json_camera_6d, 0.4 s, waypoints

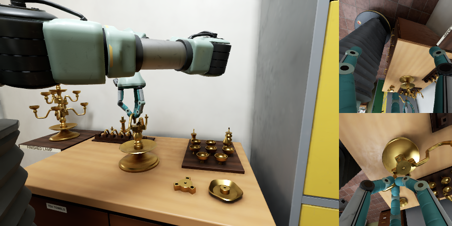R -124 3 570, 6 99 15, 93 -11 35, 3, tips 0 -11 146, 7 4 145, -9 5 146. L -633 -26 478, 33 93 16, -46 1 89, 142, tips 0 82 147, 71 -41 147, -71 -41 147. Base. Camera 1198, -2 -98 -18
{"right": {"position": [-0.124, 0.003, 0.570], "rotation": [-0.365, -0.124, 0.923, 0.929, -0.108, 0.353], "gripper": 0.003, "thumb": [0.000, -0.011, 0.146], "index": [0.007, 0.004, 0.145], "middle": [-0.009, 0.005, 0.146]}, "left": {"position": [-0.633, -0.026, 0.478], "rotation": [-0.825, 0.369, -0.428, -0.458, 0.006, 0.889], "gripper": 0.142, "thumb": [0.000, 0.082, 0.147], "index": [0.071, -0.041, 0.147], "middle": [-0.071, -0.041, 0.147]}, "base": [0.000, 0.000, 0.000]}

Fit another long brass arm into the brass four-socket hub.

{"right": {"position": [-0.124, 0.005, 0.570], "rotation": [-0.372, -0.119, 0.921, 0.927, -0.108, 0.360], "gripper": 0.000, "thumb": [-0.001, 0.003, 0.138], "index": [-0.002, -0.001, 0.140], "middle": [0.006, -0.009, 0.134]}, "left": {"position": [-0.633, -0.026, 0.478], "rotation": [-0.825, 0.369, -0.428, -0.458, 0.006, 0.889], "gripper": 0.142, "thumb": [0.000, 0.082, 0.147], "index": [0.071, -0.041, 0.147], "middle": [-0.071, -0.041, 0.147]}, "base": [0.000, 0.000, 0.000]}
